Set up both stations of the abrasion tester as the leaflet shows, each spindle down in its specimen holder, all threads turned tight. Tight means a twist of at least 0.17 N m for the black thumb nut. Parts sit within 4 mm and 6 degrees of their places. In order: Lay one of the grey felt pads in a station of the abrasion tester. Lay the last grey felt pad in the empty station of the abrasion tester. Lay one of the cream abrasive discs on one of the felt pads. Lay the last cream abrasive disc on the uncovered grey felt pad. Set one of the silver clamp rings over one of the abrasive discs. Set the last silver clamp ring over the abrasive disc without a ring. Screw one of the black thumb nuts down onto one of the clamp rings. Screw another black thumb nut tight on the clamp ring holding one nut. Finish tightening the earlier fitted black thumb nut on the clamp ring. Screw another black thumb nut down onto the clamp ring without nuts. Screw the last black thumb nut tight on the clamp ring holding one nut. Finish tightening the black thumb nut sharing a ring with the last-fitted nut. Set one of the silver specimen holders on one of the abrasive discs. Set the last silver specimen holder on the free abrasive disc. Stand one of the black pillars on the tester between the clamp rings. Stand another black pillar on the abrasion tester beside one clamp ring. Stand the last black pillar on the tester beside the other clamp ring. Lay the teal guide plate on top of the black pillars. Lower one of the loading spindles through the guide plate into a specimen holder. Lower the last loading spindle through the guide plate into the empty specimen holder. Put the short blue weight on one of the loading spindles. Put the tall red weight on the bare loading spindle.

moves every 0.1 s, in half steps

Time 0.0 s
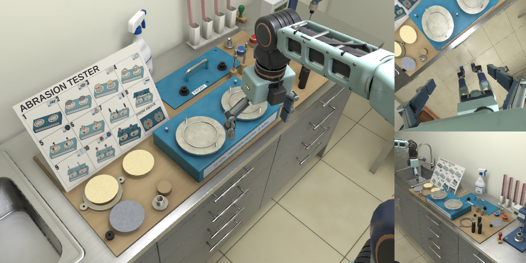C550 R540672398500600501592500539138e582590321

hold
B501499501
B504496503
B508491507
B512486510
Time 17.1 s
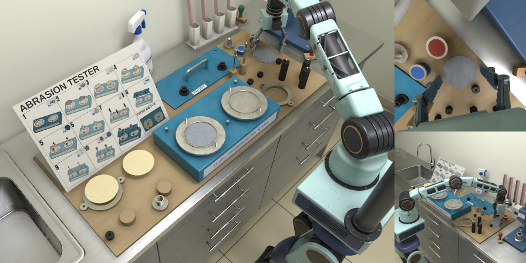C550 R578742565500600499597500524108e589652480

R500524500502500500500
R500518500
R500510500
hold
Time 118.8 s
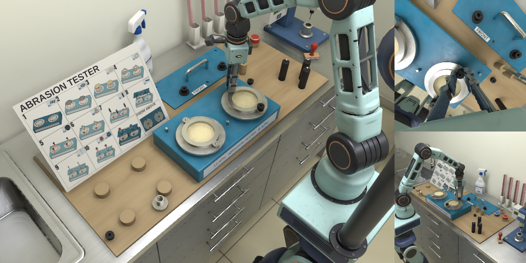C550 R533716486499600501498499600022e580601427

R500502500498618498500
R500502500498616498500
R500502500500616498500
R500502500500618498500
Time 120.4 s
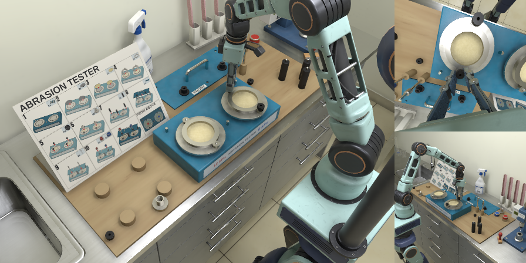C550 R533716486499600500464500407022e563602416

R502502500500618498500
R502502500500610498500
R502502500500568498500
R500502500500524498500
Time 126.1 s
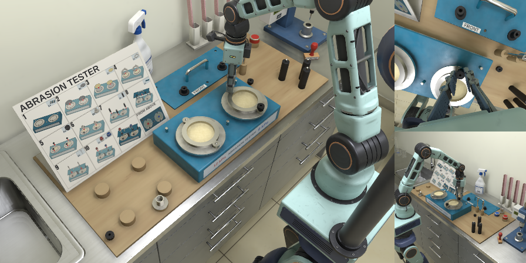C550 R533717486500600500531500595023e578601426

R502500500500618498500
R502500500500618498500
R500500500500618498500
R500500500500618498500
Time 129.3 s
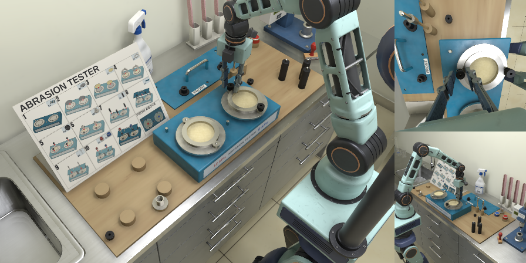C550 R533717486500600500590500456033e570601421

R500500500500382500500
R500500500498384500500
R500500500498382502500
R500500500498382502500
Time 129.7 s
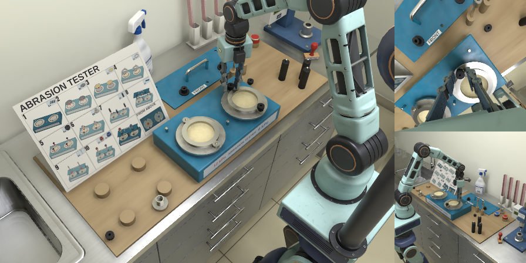C550 R533717486500600500591500541033e574601424

R500500500500382500500
R500500500500384500500
R500500500500382502500
R500500500498382502500
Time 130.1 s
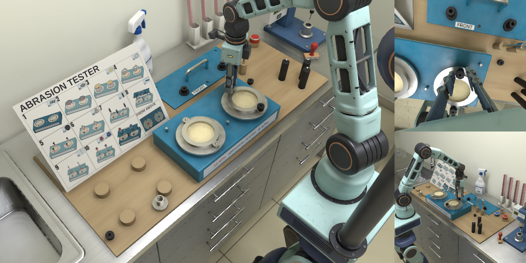C550 R533717486500600500526500597033e578601426

R500500500500382500500
R500500500500382500500
R500498498500384502500
R500498500500382502500
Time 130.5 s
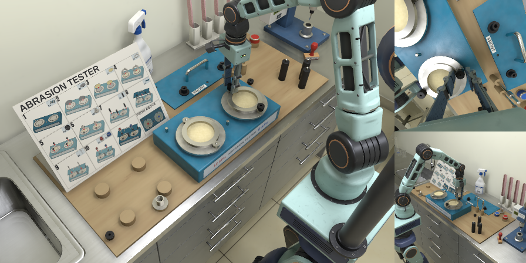C550 R533717486500600500442500582033e583601429

R500500500500382500500
R500500500498384500500
R500500500498382500500
R500500500500382502500
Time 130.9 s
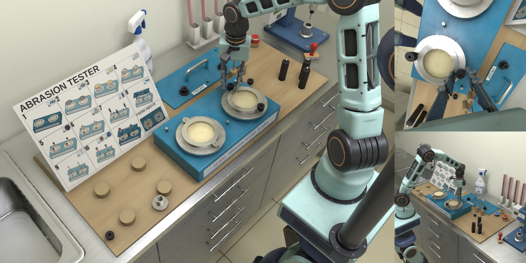C550 R533717486500600500400500507033e587603433

R500500500500390502500
R500500500500432500500
R500500502500476500500
R500500500
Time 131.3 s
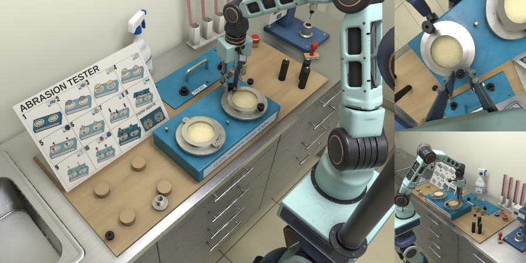C550 R533717486500600500411500455033e590603435

hold
R500500500500500500486
R500500500
hold
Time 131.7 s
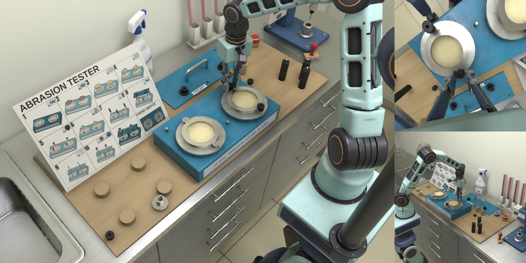C550 R533717486500600500411500455024e590603435

hold
hold
hold
R500500500500510500493
R500500500500550500504
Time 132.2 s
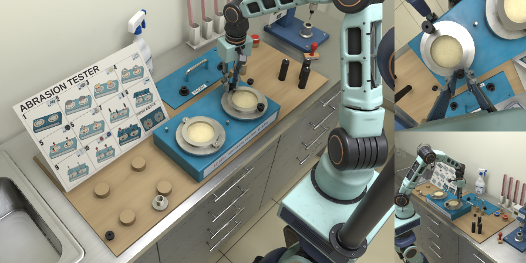C550 R533717486500600500409500458024e590603435

R500500500500592500500
R500500500500614500500
R500500500500616498500
R500500500500618498500
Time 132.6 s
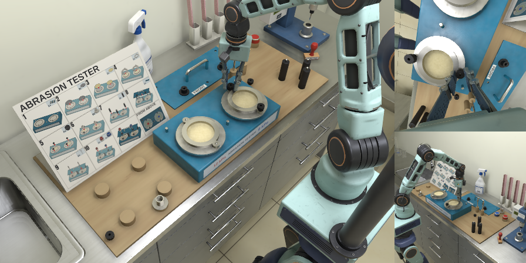C550 R533717486500600500406500533024e586602432

R500500500500618498500
R500500500500618498500
R500500500500616498500
R500500500500616498500
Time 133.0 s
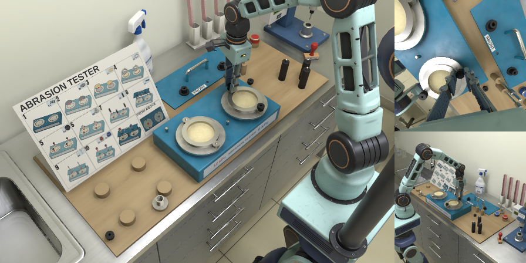C550 R533717486499600500466500594024e581601428

R500502500500616498500
R500502500500618498500
R500502500500618498500
R500502500500616498500
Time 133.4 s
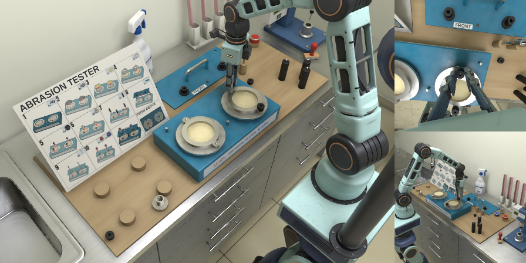C550 R533717486500600500551500586024e577601425

R500502500500618498500
R500502500500618498500
R500502502500618498500
R500502502502618498500
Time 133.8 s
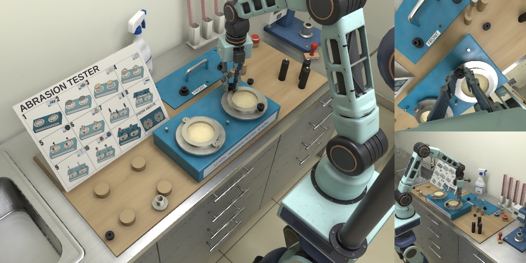C550 R533717486500600500599500515024e573601423

R500502502502618498500
R500502502500618498500
R502502502500616498500
R502502502500616498500
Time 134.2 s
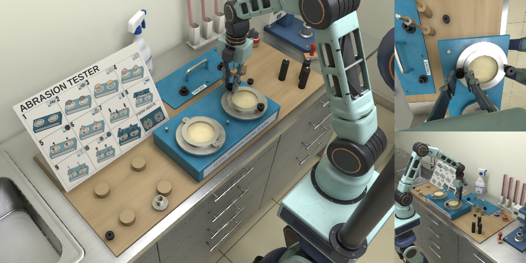C550 R533717486499600500575500434024e568601420

R502502500500618498500
R502502500500618498500
R502502500500618496500
R502502500500618496500
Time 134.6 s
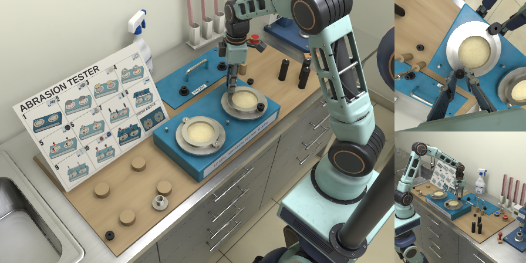C550 R533717486499600500496500400024e564602417

R502502500500618498500e480506491
R502502500500618498500
R502502500500610498500
R502502500500570498500
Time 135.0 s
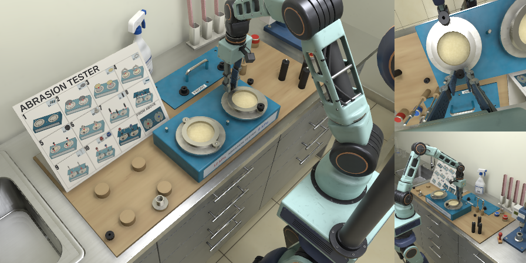C550 R533717486499600500422499438024e559604414

hold
hold
hold
R502502500500452500510
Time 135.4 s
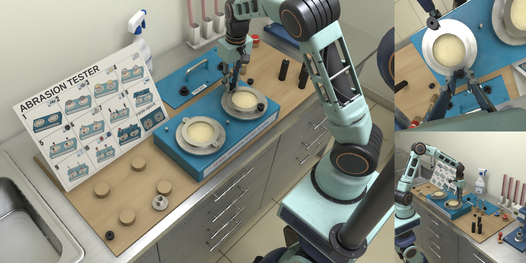C550 R533717486499600500415499447024e558604414

R502502500500402500509
R502502500500382500500
R498498500500380500500
R498498500500382500500
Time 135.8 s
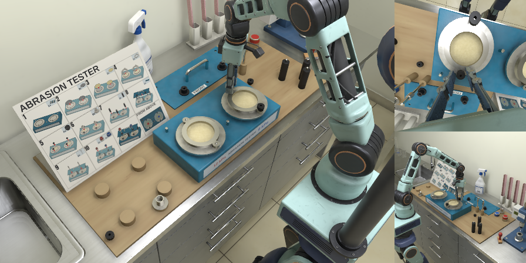C550 R533717486500600500479500402033e563602417

R500500500500384502500
R500500500498382502500
R500500500498382500500
R500500500500384500500
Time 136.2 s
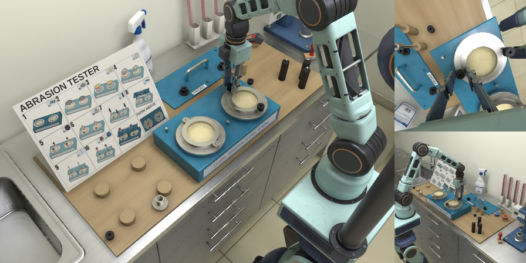C550 R533717486500600500563500422033e568602420

R500500500500384502500
R500500500498382502500
R500500500498382502500
R500500500500382502500
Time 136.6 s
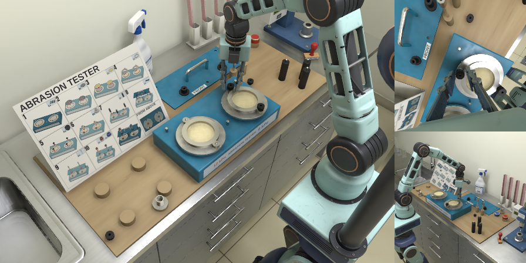C550 R533717486500600500600500499033e572601423

R500500500500384500500
R500500500500382500500
R498500500500382500500
R500500500500382502500
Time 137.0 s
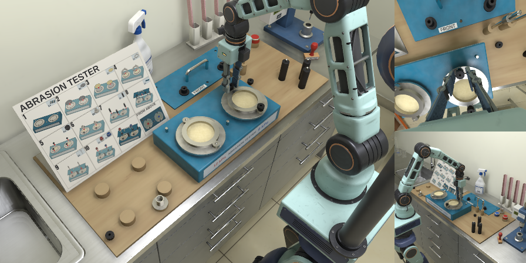C550 R533717486500600500564499577033e576601425

R500500500498384502500
R500500500498382500500
R500500500500384500500
R500500500500384502500
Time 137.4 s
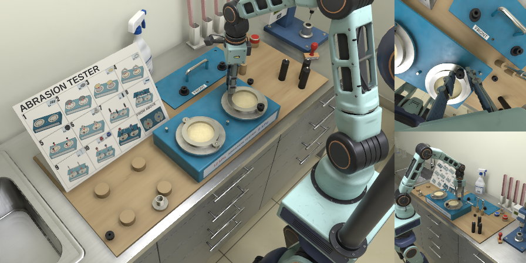C550 R533717486500600500482500598033e580601428

R500500500500384502500
R500500500500382500500
R500500500500384500500
R500500500498384502500
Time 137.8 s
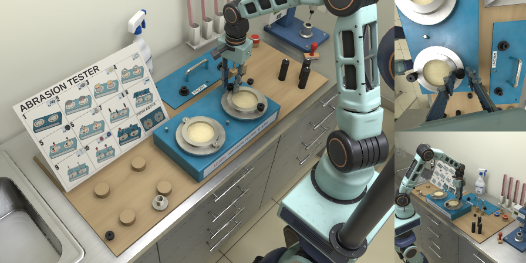C550 R533717486500600500413500549033e585602431

R500500500498382502500
R500500500500382500500
R500500500500390500500
R500500500500432502500
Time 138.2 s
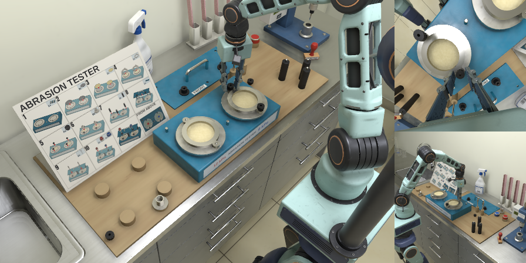C550 R533717486500600500406500466033e589603435

R502500500500476502500
hold
R498500500
R498500502500500500485
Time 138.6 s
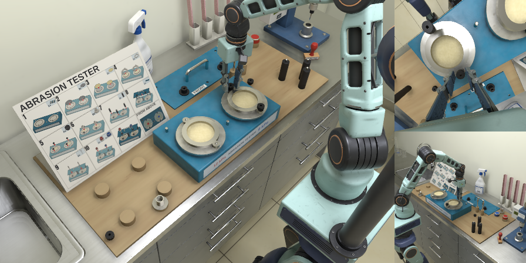C550 R533717486500600500410500456033e590604435

R500500500
hold
hold
R500500500500508500500
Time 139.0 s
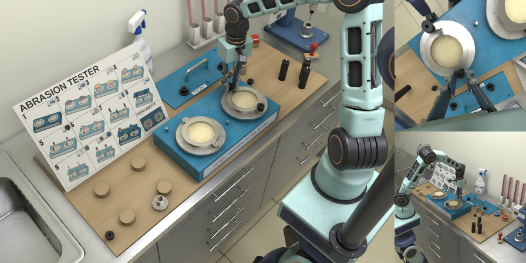C550 R533717486500600500411500455024e590604435

R500500498500548498492
R500500498500592498500
R500500498500612498500
R500500498500618498500
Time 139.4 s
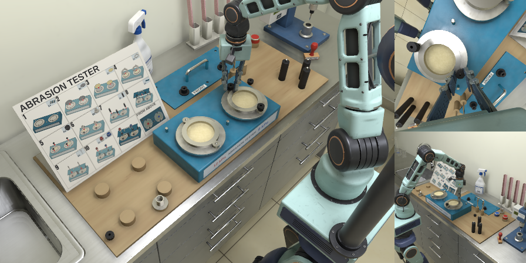C550 R533717486500600500400500510023e587602433

R500500502500618498500
R502500502500618498500
R502500502502618498500
R502500502502618498500
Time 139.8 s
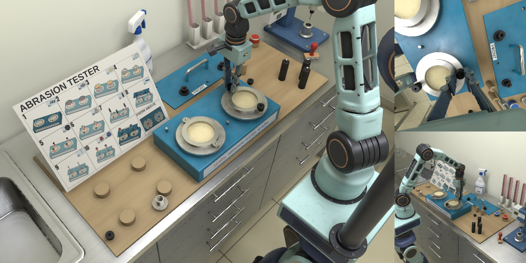C550 R533717486500600500444500583022e582601429

R502500502500616498500
R502500500500618498500
R502500500500618498500
R502500500500616498500
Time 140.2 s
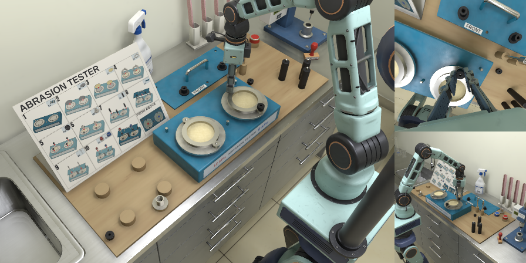C550 R533717486500600500525500597022e578601426

R502500500500620498500
R502500500500620498500
R500500500500618498500
R500500502500618500490
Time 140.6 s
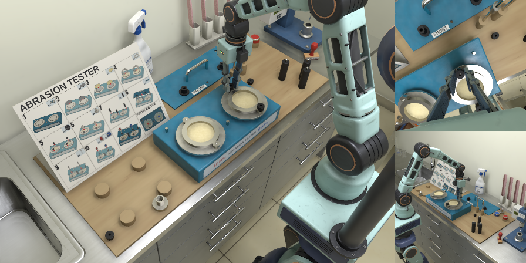C550 R533717486500600500591500542024e574601423

R500500502500618500500
R502500500500610498504
R500500500502570498500
R500500500502528500490
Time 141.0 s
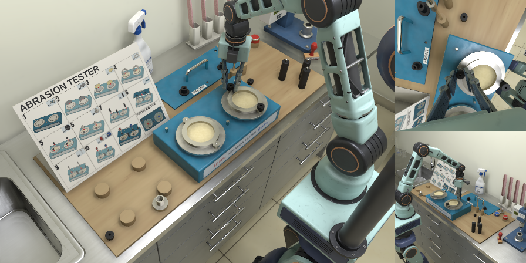C550 R533717486500600500596500472024e570601421

R500500498500506500500
hold
R500500500500500500504
hold
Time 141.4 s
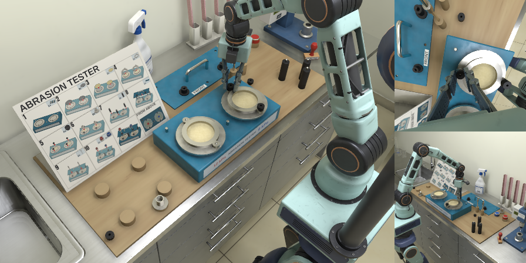C550 R533717486500600500595500469023e570601421

hold
R500500500500542498500
R500500500500584498500
R500500498500600500500
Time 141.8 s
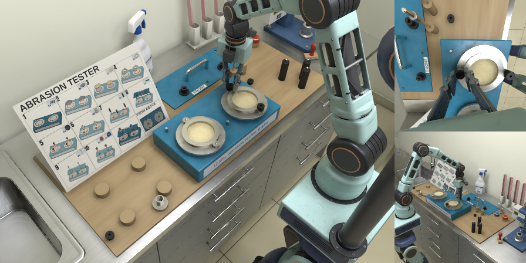C550 R533717486500600500582500443023e569601420

R500500500500602500500
R500498500500602500490
R500498500500594498500
R500498500500558498500
